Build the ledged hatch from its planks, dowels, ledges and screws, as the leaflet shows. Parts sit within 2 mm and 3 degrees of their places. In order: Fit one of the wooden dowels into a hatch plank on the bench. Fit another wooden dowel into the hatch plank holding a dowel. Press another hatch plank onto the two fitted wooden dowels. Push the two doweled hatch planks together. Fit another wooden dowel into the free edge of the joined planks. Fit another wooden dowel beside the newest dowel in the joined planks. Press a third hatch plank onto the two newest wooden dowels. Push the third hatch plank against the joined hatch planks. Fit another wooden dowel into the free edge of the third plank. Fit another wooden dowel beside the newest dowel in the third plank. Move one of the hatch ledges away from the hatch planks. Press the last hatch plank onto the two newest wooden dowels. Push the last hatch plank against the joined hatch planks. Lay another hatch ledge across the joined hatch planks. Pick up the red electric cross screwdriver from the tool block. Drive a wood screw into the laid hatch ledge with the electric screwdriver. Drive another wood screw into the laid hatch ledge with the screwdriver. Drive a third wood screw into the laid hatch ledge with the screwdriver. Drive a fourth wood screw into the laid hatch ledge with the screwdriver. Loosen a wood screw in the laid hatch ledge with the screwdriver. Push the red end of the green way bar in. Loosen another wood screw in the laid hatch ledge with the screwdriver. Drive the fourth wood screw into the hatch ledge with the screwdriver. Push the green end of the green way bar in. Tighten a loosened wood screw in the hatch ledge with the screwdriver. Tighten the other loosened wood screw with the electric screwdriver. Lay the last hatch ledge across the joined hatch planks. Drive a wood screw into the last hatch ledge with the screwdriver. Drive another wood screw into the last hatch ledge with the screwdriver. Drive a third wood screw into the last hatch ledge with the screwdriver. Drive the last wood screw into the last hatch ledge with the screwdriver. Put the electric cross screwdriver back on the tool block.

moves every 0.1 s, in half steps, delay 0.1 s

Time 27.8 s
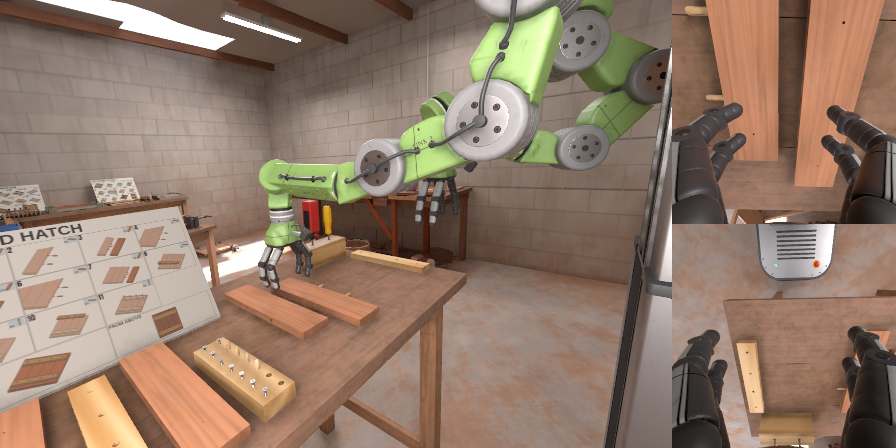C511 R563534441500600500434500425126t518426647i518574647m482574647r482426647e633497424 L460570431501600500433501426085t518551646i518450646m482450647r482551647e520500382

L465544458
L484546477
L496542493
L502526499
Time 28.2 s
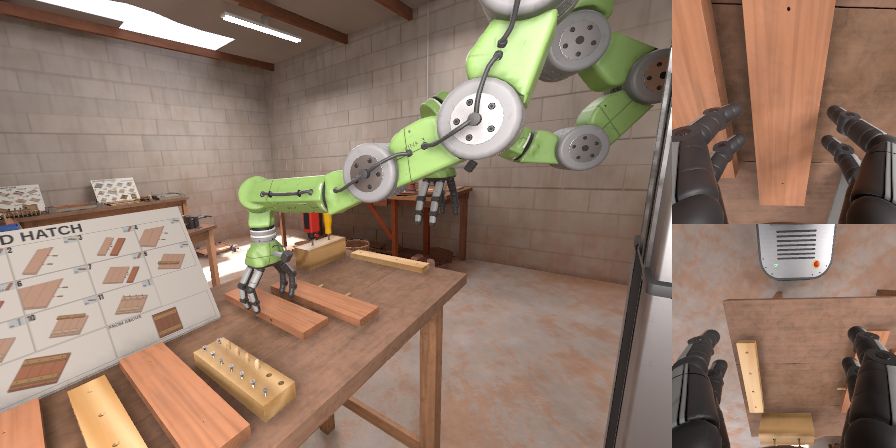C511 R563534441500600500434500425126t518426647i518574647m482574647r482426647e633497424 L453579423500600500433500426085t518551646i518450646m482450647r482551647e516502381

hold
hold
Le494482505
hold
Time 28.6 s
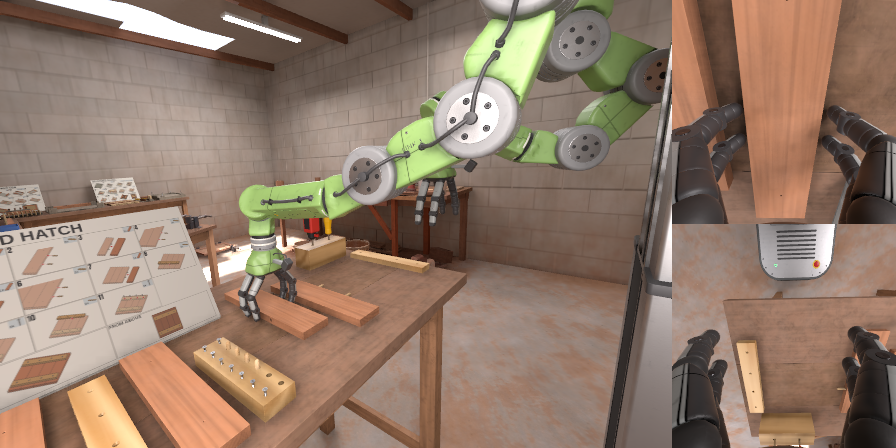C511 R563534442500600500434500425126t518426647i518574647m482574647r482426647e633497424 L453582423500600500433500426085t518551646i518450646m482450647r482551647e516502381

Le493486504
Le494492502
Le494492502
hold
Lt500497501i500503500m500503500r500497500
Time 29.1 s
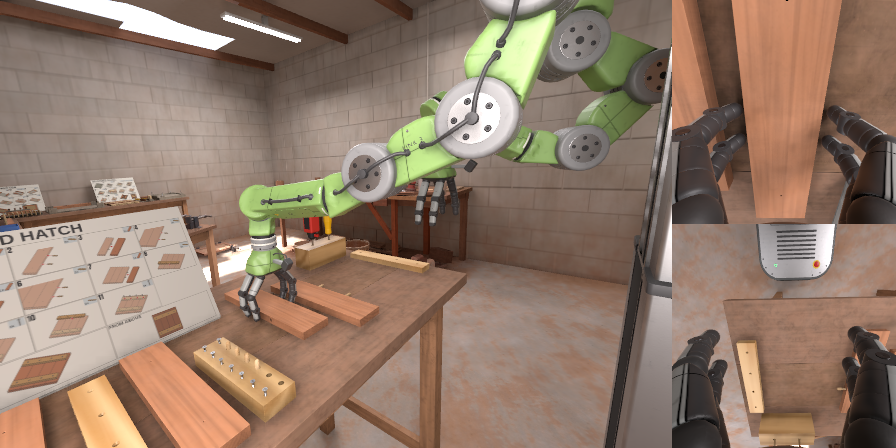C511 R563534441500600500434500425126t518426647i518574647m482574647r482426647e633497424 L453582423500600500433500426085t518551646i518450646m482450647r482551647e516501381

Lt500492499i500509497m500508498r500492499
Lt500488494i500512492m500512492r500488493
Lt500490493i500506497m500506498r500491494
Lt500497498i500504498m500504498r500495496
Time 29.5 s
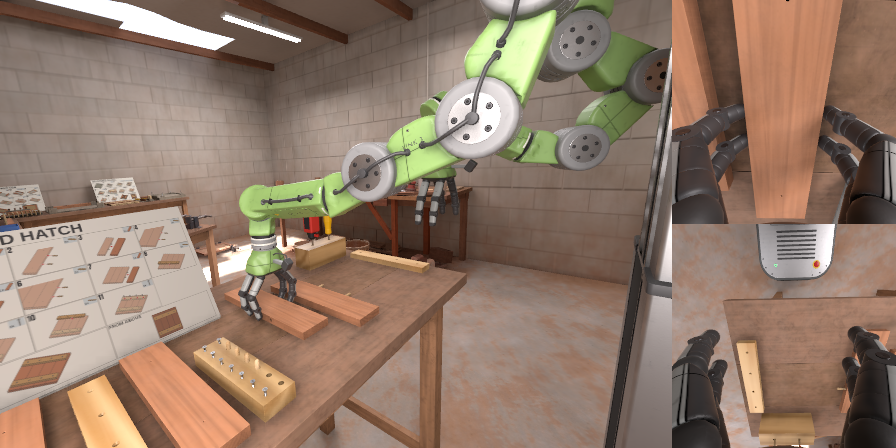C511 R563534441500600500434500425126t518426647i518574647m482574647r482426647e633497424 L454582423500600500433500426071t518544643i518457642m482457643r482544643e516501381

Lt500489504i500524495m500523495r500478496
Lt500477501i500541485m500541485r500463489
Lt500466495i500547479m500548479r500453482
L503492500t500463491i500545480r500450480
